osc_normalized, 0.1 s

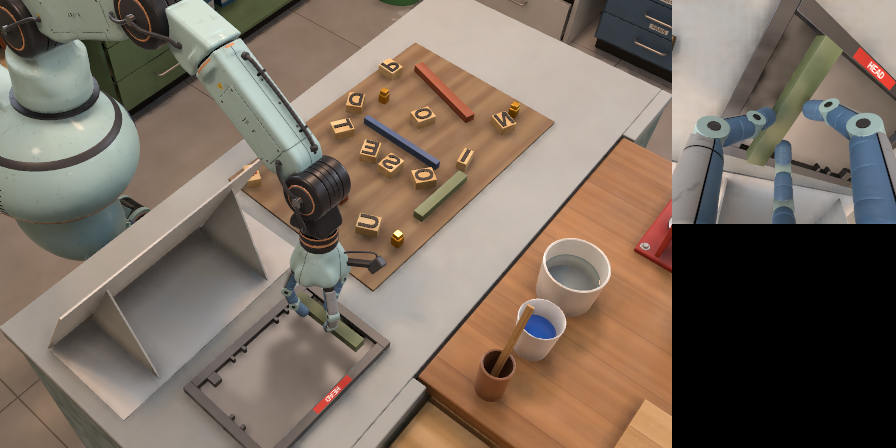R -74 -688 55, -16 -16 -97, -99 3 16, 35, tips 0 -17 146, 26 14 148, -26 14 147. Base. Camera -570 -1103 1116, 49 38 -79, 62 -78 1

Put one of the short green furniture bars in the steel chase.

[-0.001, -0.009, -0.020, 0.001, 0.010, 0.000, 0.73, 0.000, 0.000, 0.000, 0.000, 0.000, 0.000, 0.000, 0.000, 0.000, 0.000, 0.000, 0.000]
